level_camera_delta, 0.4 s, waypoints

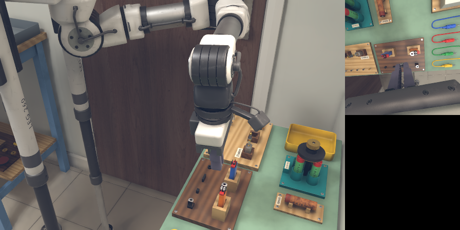R 89 484 536, 12 99 6, -31 9 -95, 7. Camera 606, 0 57 82, 100 0 0

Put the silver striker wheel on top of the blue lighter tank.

R535509539505510499493
